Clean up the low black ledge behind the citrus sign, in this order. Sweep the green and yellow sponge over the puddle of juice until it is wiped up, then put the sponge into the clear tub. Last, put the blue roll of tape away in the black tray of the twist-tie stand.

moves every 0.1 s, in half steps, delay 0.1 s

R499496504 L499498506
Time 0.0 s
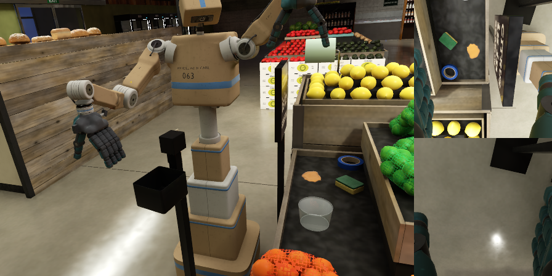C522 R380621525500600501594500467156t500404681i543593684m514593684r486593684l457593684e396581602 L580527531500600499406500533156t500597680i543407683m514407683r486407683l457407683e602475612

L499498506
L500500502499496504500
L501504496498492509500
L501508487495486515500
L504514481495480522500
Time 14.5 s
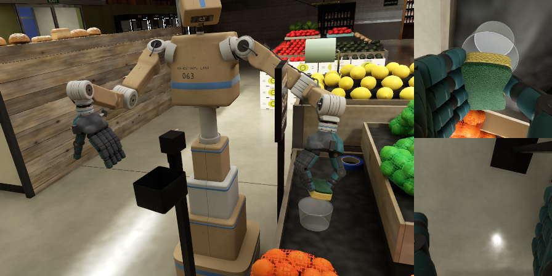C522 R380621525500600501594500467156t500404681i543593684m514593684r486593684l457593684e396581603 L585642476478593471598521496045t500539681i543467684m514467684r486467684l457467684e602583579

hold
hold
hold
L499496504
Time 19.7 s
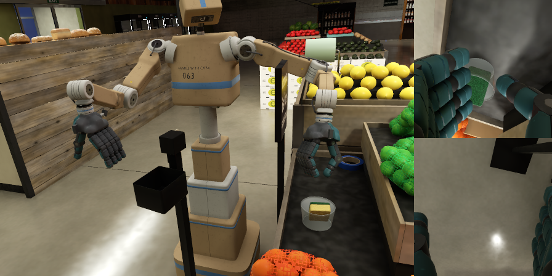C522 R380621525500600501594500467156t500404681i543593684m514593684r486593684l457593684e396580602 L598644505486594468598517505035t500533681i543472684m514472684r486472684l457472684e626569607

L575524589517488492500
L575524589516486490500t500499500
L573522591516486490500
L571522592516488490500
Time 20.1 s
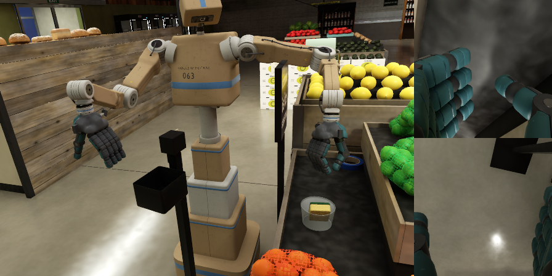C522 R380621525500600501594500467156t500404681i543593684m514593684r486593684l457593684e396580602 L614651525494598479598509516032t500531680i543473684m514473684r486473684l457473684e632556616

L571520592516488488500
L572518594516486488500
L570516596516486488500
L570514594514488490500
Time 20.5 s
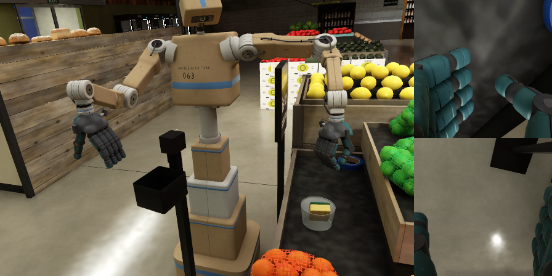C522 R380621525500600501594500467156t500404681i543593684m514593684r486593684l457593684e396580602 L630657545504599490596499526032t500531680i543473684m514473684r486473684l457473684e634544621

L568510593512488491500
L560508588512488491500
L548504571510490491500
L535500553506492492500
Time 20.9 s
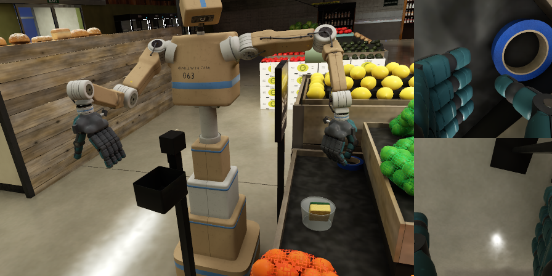C522 R380621525500600501594500467156t500404681i543593684m514593684r486593684l457593684e396580602 L645661565511599500593490535032t500531680i543473684m514473684r486473684l457473684e635535624

L517496529
L503494512
hold
hold
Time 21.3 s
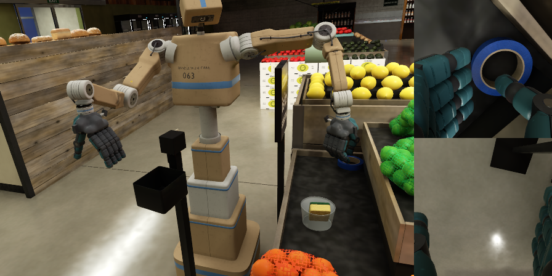C522 R380621525500600501594500467156t500404681i543593684m514593684r486593684l457593684e396580602 L650662572514599503591486538032t500531680i543473684m514473684r486473684l457473684e635533624

L498514499
L497534495502500500500
L495540497
L496536499
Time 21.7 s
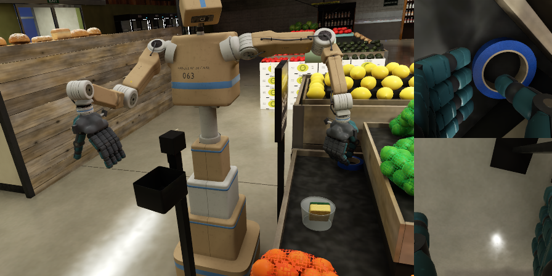C522 R380621525500600501594500467156t500404681i543593684m514593684r486593684l457593684e396580602 L650666571514599504591486538032t500531680i543473684m514473684r486473684l457473684e636543629

L496528501
L497518503
L499508504
Li500499500m500499500r500499500l500499500
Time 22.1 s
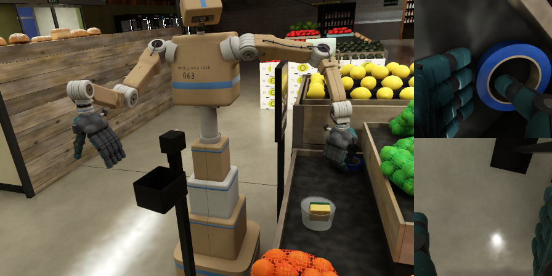C522 R380621525500600501594500467156t500404681i543593684m514593684r486593684l457593684e396580602 L649673571514599505591486538031t500531680i543474684m514474684r486474684l457474684e635555633

L501502504
Li500498500m500498500r500498500l500498500
Lt500497500i500502500m500502500r500502500l500502500
Lt500495500i500504500m500504500r500504500l500504500
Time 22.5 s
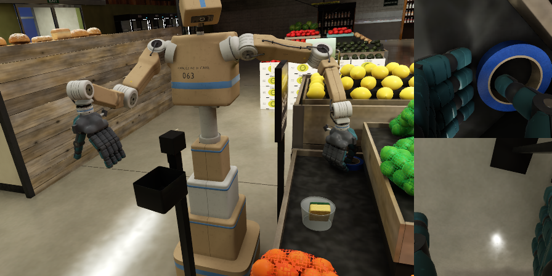C522 R380621525500600501594500467156t500404681i543593684m514593684r486593684l457593684e396580602 L649673571513599505592486538031t500531680i543474683m514474683r486474683l457474683e635556633

hold
Lt500495500i500504500m500504500r500504500l500504500
Lt500495500i500504501m500504501r500504501l500504501
Lt500495500
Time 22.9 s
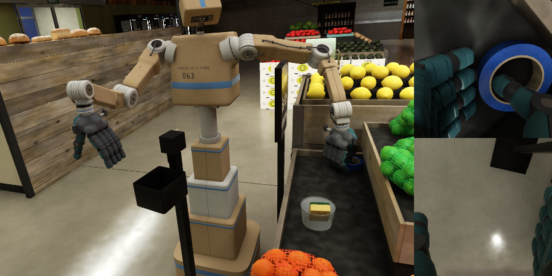C522 R380621525500600501594500467156t500404681i543593684m514593684r486593684l457593684e396580602 L648673570513599505592486538023t500527680i543478683m514478683r486478683l457478683e635556633

Lt500495500i500504500m500504500r500504500l500504500
Lt500495500i500505500m500505500r500505500l500505500
Lt500495500i500505500m500505500r500505500l500505500
Lt500501500i500505500m500499500r500505500l500505500
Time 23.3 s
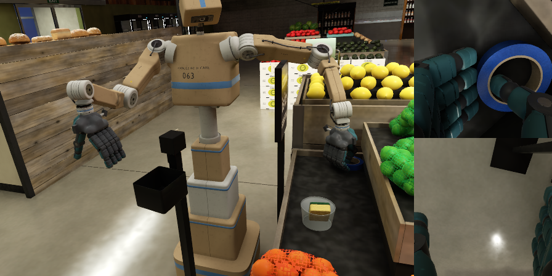C522 R380621525500600501594500467156t500404681i543593684m514593684r486593684l457593684e396580602 L649673570513599505592486538014t500522680i543482683m514482683r486482683l457482683e635556633

Lt500501500i500505500m500498500r500505500l500505500
Li500506500r500506500l500506500
hold
Li500506500r500506500l500506500
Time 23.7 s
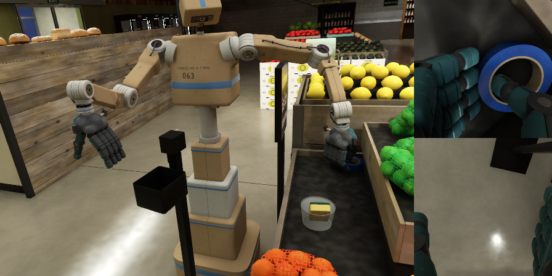C522 R380621525500600501594500467156t500404681i543593684m514593684r486593684l457593684e396580602 L648673570513599505591486538013t500524681i543485684m514485684r486485684l457485684e635556633

Li500506500r500506500l500506500
Li500506499r500506499l500506499
Li500507499r500507499l500507499
Lt500489496i500505498m500505498r500505498l500505498
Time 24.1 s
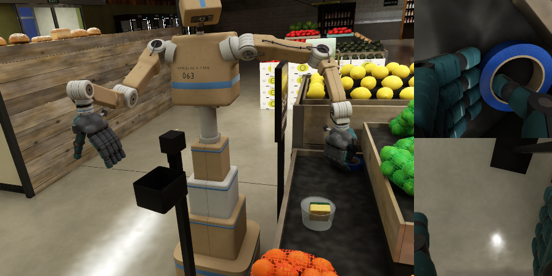C522 R380621525500600501594500467156t500404681i543593684m514593684r486593684l457593684e396580602 L648673570513599505591486538013t500525681i543486684m514486684r486486684l457486684e635556633

Lt500479491i500509496m500509496r500509496l500509496
Lt500472487i500512495m500512495r500512495l500512495
hold
L505488505
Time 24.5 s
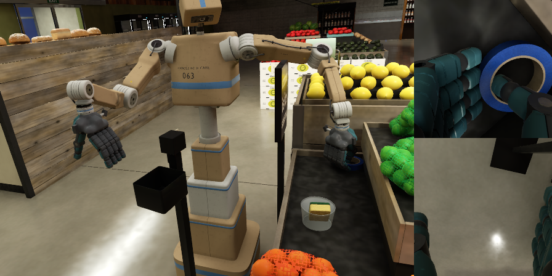C522 R380621525500600501594500467156t500404681i543593684m514593684r486593684l457593684e396580602 L648673571513599505591486538010t500523680i543488683m514488684r486488683l457488683e635556633

L505474505
L505462503
L505452503
L505448503
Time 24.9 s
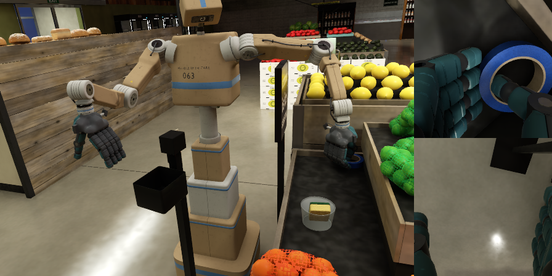C522 R380621525500600501594500467156t500404681i543593684m514593684r486593684l457593684e396580602 L649670571513599505591486539009t500523680i543488684m514488684r486488683l457488683e635550632

L503448503
L503464503
hold
hold
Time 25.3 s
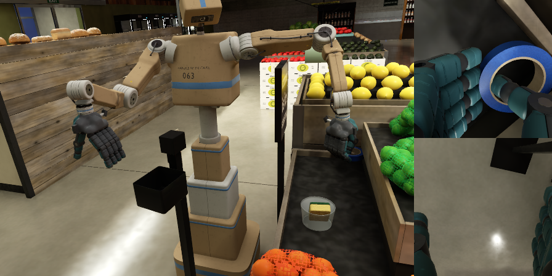C522 R380621525500600501594500467156t500404681i543593684m514593684r486593684l457593684e396580602 L648662571513599505591486538009t500523680i543488684m514488684r486488683l457488683e635535625

hold
L466486504
L424480508500500500500
L394480521507496502500
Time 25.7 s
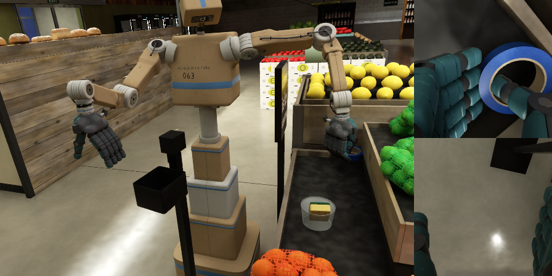C522 R380621525500600501594500467156t500404681i543593684m514593684r486593684l457593684e396580602 L646661571513599504591486538009t500522679i543488684m514488684r486488684l457488683e635533623

L385484536514494505500t500476490m500512495r500512495
L386486546516492506500
L390486555516492508500
L391484561514494509500
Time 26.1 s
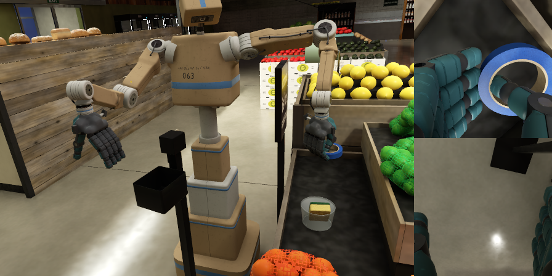C522 R380621525500600501594500467156t500404681i543593684m514593684r486593684l457593684e396580602 L622659576510599513590486541008t500522679i543488684m514487684r486488684l457488684e634531620

L394480565513494509500
L397478566511494512500
L397478568509494512500
L398482572508492515500
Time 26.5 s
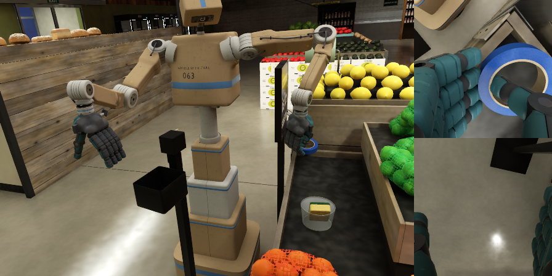C522 R380621525500600501594500467156t500404681i543593684m514593684r486593684l457593684e396580602 L598656589502598522589488544008t500522679i543488684m514487684r486488684l457488684e635536624

L403486577505492519500
L409496582502490524500
L411504585496488528500
L419512583491486529500
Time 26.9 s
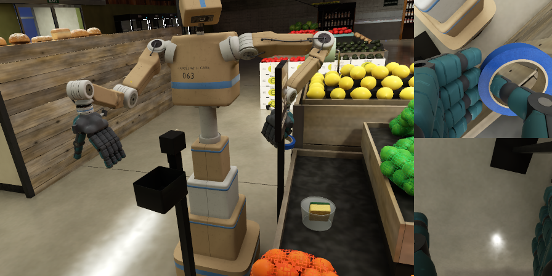C522 R380621525500600501594500467156t500404681i543593684m514593684r486593684l457593684e396580602 L575654605488596524587499549008t500522679i543488684m514487684r486488684l457488684e636545634

L427518579486484528500
L434522557483482525500
L435526530483484523500
L430526498482488521500
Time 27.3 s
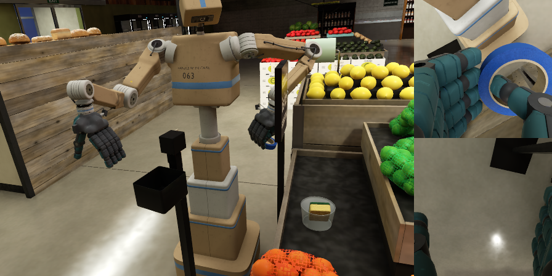C522 R380621525500600501594500467156t500404681i543593684m514593684r486593684l457593684e396580602 L558659621467594511579521558008t500522679i543488684m514487684r486488684l457488684e630558667

L419520462478492520500
L414508432477498516500
L418494415478504511500
L428482406480510509500
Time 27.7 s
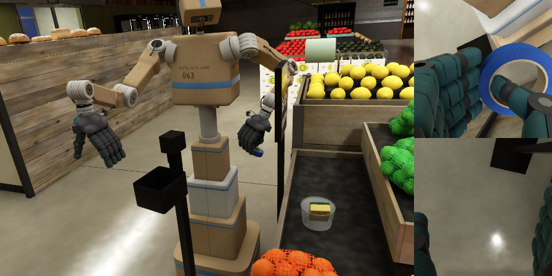C522 R380621525500600501594500467156t500404681i543593684m514593684r486593684l457593684e396580601 L541664613453588494571542557008t500522679i543488684m514487684r486488684l457488684e607583689

L435476402481512507500
L439472401483512506500
L441470399483512506500
L445470398482512504500t500477491m500513494r500513494
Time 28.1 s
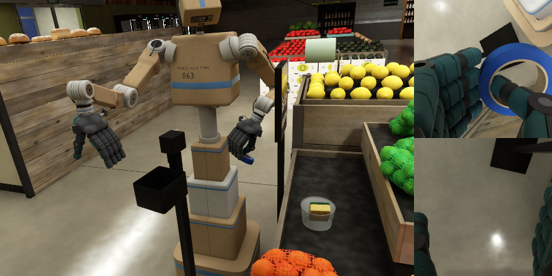C522 R380621525500600501594500467156t500404681i543593684m514593684r486593684l457593684e396580602 L526660590447584485573553544008t500522679i543488684m514487684r486488684l457488684e596604675

L445468398484512502500
L445468398484512502500
L445466398484512504500
L445464398486512501500
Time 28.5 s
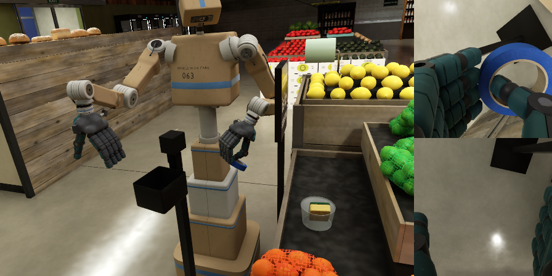C522 R380621525500600501594500467156t500404681i543593684m514593684r486593684l457593684e396580602 L514654566444581481575559529008t500522679i543488684m514487684r486488684l457488684e587618652

L447460400488512501500
L447458400488512501500
L447456400487512499500
L448454402487512499500
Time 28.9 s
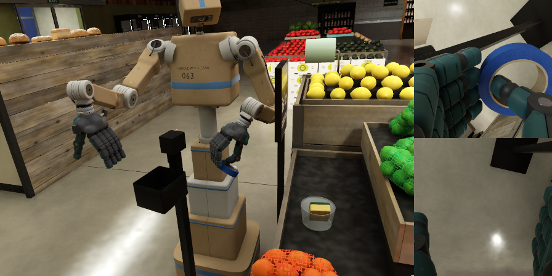C522 R380621525500600501594500467156t500404681i543593684m514593684r486593684l457593684e396580602 L502646543441578479577562516008t500522679i543488684m514487684r486488684l457488684e578623625

L448452402488512501500
L448450403490512500500
L446446404489514498500
L445442406489514498500
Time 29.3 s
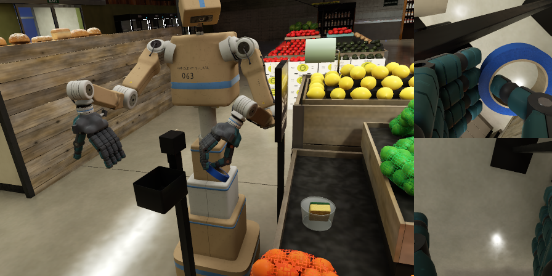C522 R380621525500600501594500467156t500404681i543593684m514593684r486593684l457593684e396581602 L490636520439577480578563504008t500522679i543488684m514487684r486488684l457488684e567619600

L445440408492514500500
L443434415492514502500
L439426424493518504500
L431424443496524507500
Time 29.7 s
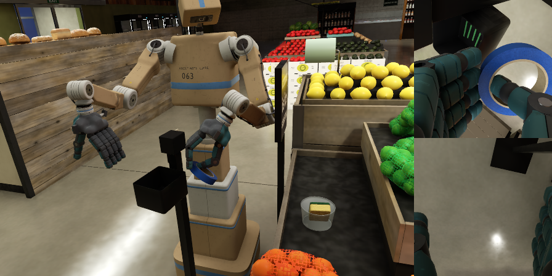C522 R380621525500600501594500467156t500404681i543593684m514593684r486593684l457593684e396581602 L478624498437576483577563491008t500522679i543488684m514487684r486488684l457488684e555608577

L417426471500530510500
L410444503503534514500
L412468536505536513500
L426492551507532511500
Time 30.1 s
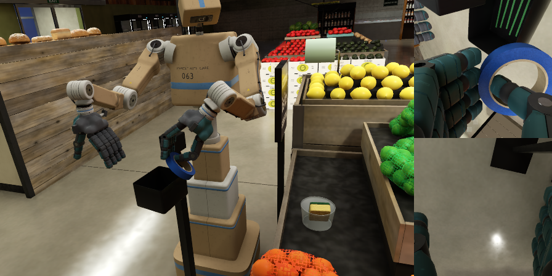C522 R380621525500600501594500467156t500404681i543593684m514593684r486593684l457593684e396581603 L460609490429571499568568474008t500522679i543488684m514487684r486488684l457488684e541592561

L446506548506524509500
L467510533504514507500
L490504517
L501498506
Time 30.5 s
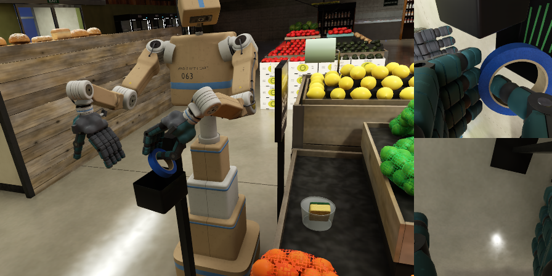C522 R379621525500600501594500467156t500404681i543593684m514593684r486593684l457593684e396581603 L446610499426565516557574465008t500522679i543488684m514487684r486488684l457488684e531590561

L505496503500500500500
hold
L495502505500500498500t500478491m500514493r500514493
L480512509500500492500
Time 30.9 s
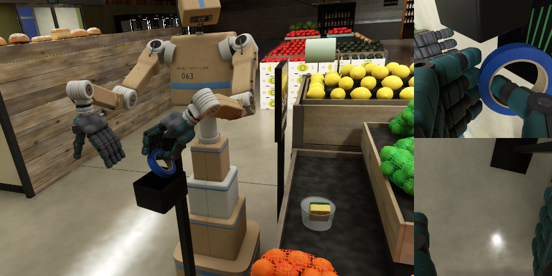C522 R380621525500600501594500467156t500404681i543593684m514593684r486593684l457593684e396581603 L446610500426565517557574465008t500522679i543488684m514487684r486488684l457488684e531590561

L470522511502500489500
L478530511503502487500
L490538511503504489500
L497540511504506491500
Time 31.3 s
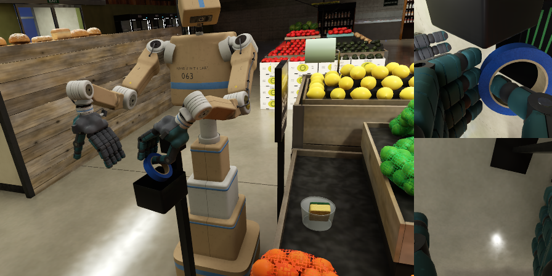C522 R379621525500600501594500467156t500404681i543593684m514593684r486593684l457593684e396581603 L441616501431570519562571466008t500522679i543488683m514488684r486488683l457488683e525588561

L499540513505506488500
L498540511505504488500
L497540511506504490500
L497536511504504491500
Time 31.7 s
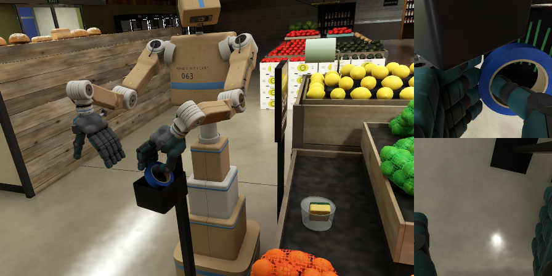C522 R380621525500600501594500467156t500404681i543593684m514593684r486593684l457593684e396581603 L440626503438574525566567466008t500522679i543488683m514488684r486488683l457488683e520585560

L498532511504504491500
L500528510504504493500
L500520510502504493500
L503514512501502494500
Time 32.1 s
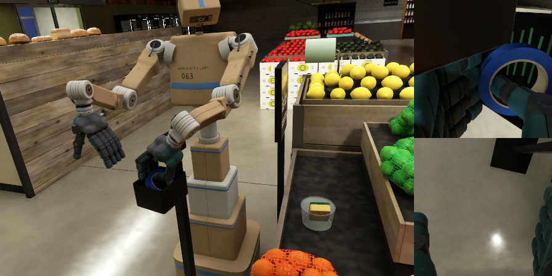C522 R379621525500600501594500467156t500404681i543593684m514593684r486593684l457593684e396581603 L438635504443576531569565466008t500522679i543488683m514488684r486488683l457488683e515579558

L505508511
L507500511500500498500
Lt500478492
hold
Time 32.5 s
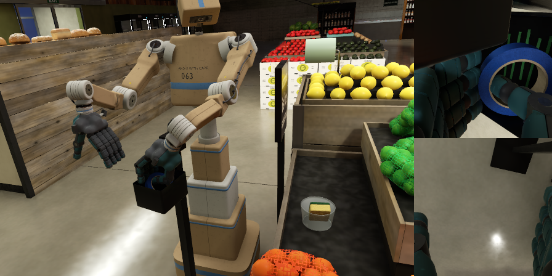C522 R379621525500600501594500467156t500404681i543593684m514593684r486593684l457593684e396581603 L438638504446578532570562466008t500522679i543488683m514488684r486488683l457488683e512574557

L509494510500500502500
hold
hold
Lt500488496i500506497m500508496r500508496l500506497
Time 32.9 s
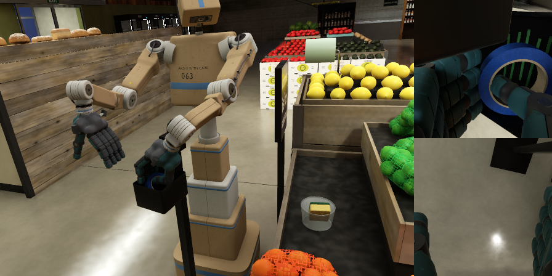C522 R379621525500600501594500467156t500404681i543593684m514593684r486593684l457593684e396581602 L438638504446578532570562466008t500522679i543488683m514488684r486488683l457488683e512573557

Lt500499500i500501500m500501500r500501500l500501500
Lt500501500i500499500m500499500r500499500l500499500
L511494512t500502500i500499500m500498500r500499500l500499500
Li500498500m500498500r500498500l500498500
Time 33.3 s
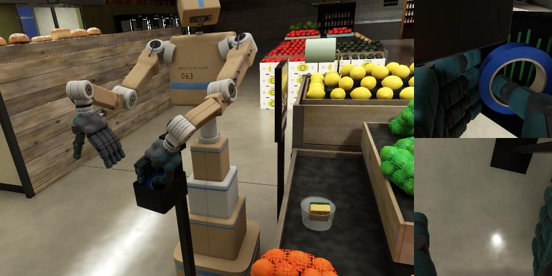C522 R379621525501600501594500467156t500404681i543593684m514593684r486593684l457593684e396581602 L437638504446578532570562466011t500524680i543487684m514487684r486487684l457487684e512574557

Lt500502499i500497499m500497499r500497499l500498499
Lt500509499i500489499m500490499r500490499l500489499
Lt500513500i500487500m500488499r500488499l500487500
Lt500515500i500489500m500487500r500487500l500489500
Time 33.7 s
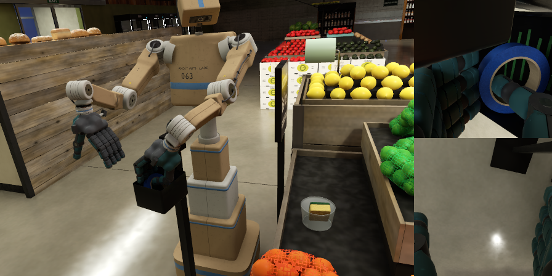C522 R379621525501600501594500467156t500404681i543593684m514593684r486593684l457593684e396581603 L437638504446578532570562466016t500525680i543483683m514483683r486483683l457483683e512574557

Lt500515500m500493500r500493500
Lt500514500m500497500r500497500
L520496506t500513500
hold
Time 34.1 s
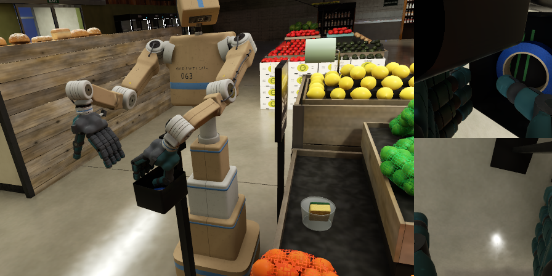C522 R379621525501600501594500467156t500404681i543593684m514593684r486593684l457593684e396581602 L436638505446578532570563466036t500534680i543472683m514472683r486472683l457472683e511574557

R505496503 Lt500510500
hold
hold
Lt500508500
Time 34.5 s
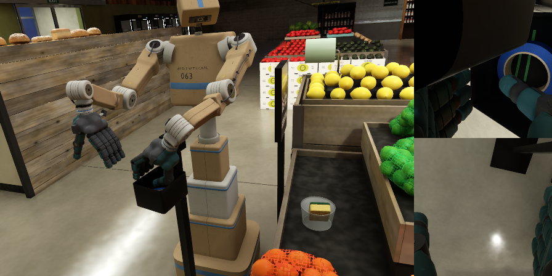C522 R379621525501600501594500467156t500404681i543593684m514593684r486593684l457593684e397581602 L436637505446578532570563465040t500537680i543472683m514472683r486472683l457472683e511574558

Lt500507500
hold
hold
Lt500506500
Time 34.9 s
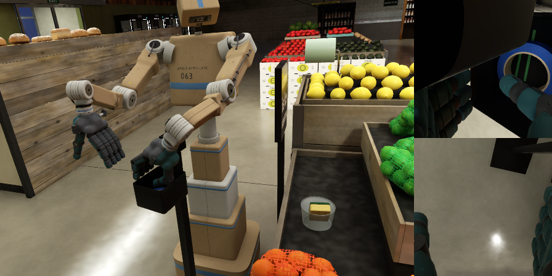C522 R379621525501600501594500467156t500404681i543593684m514593684r486593684l457593684e397581602 L436637505446578532570563465040t500538680i543472683m514472683r486472683l457472683e511574558

hold
Lt500505501
hold
hold
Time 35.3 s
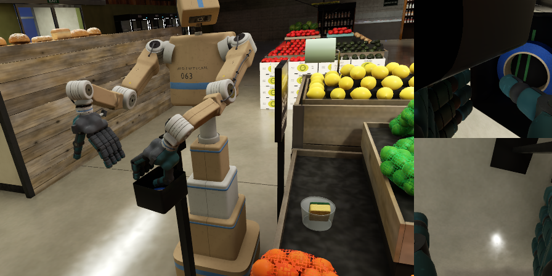C522 R379621525501600501594500467156t500404681i543593684m514593684r486593684l457593684e397581602 L436637505446578532570563465040t500538680i543472683m514472683r486472683l457472683e511574558

Lt500504500
L520492506
L513474509
L505454511501500504500
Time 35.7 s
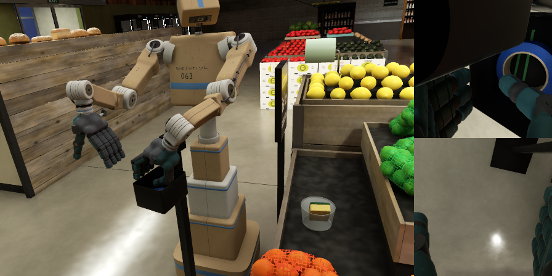C522 R379621525501600501594500467156t500404681i543593684m514593684r486593684l457593684e397581602 L436637505446578532570562465039t500537681i543472683m514472683r486472683l457472683e512575558

L499436506498498509500t500499500
R501496506 L504426499495494514500t500494499
L517426492491490521500t500492499
L529428485487488524500t500492499
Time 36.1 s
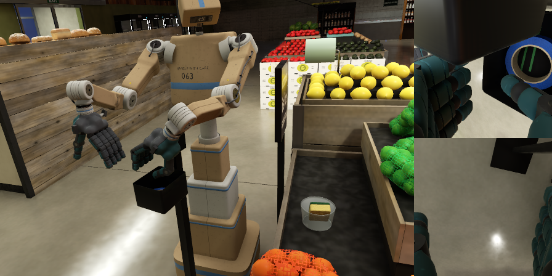C522 R380621525500600501594500467156t500404681i543593684m514593684r486593684l457593684e396581603 L437625504442576529568565466042t500539681i543472683m514472683r486472683l457472683e516580559

L539428480492490516500t500494500
L541426476497494511500
R502496501 L543430473498498509500
L540442478498498507500
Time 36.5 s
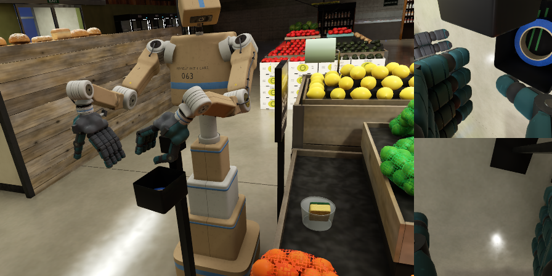C522 R380621525500600501594500467156t500404681i543593684m514593684r486593684l457593684e396581603 L444610499431570518562570466035t500532680i543472683m514472683r486472683l457472683e527585559

L524466490
hold
L499496506
hold
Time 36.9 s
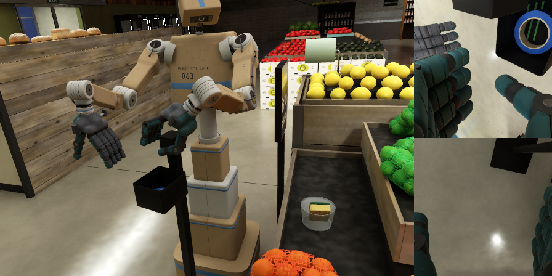C522 R380621525500600501594500467156t500404681i543593684m514593684r486593684l457593684e396581603 L449602495429568517561572466034t500531680i543472683m514472683r486472683l457472683e531583556

hold
hold
hold
hold
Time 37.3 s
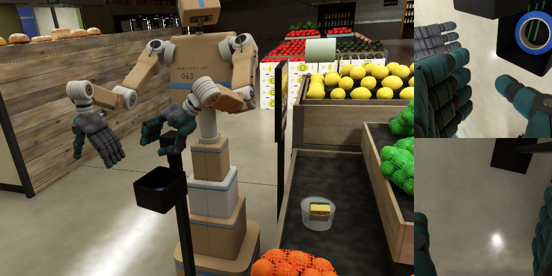C522 R380621525500600501594500467156t500404681i543593684m514593684r486593684l457593684e396581603 L449602495429568517561572466034t500531680i543472683m514472683r486472683l457472683e531583556

hold
hold
hold
hold
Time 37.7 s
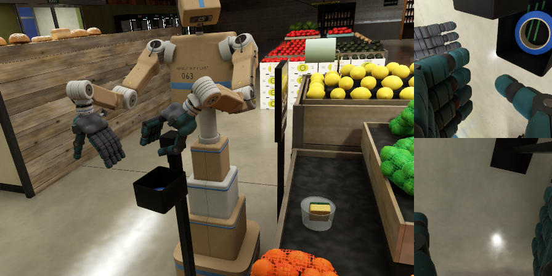C522 R380621525500600501594500467156t500404681i543593684m514593684r486593684l457593684e396581603 L449602495429568517561572466034t500531680i543472683m514472683r486472683l457472683e531583556

hold
hold
hold
hold
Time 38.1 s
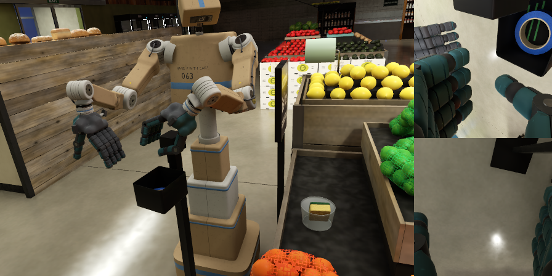C522 R380621525500600501594500467156t500404681i543593684m514593684r486593684l457593684e396581603 L449602495429568517561572466034t500531680i543472683m514472683r486472683l457472683e531583556

hold
hold
hold
hold
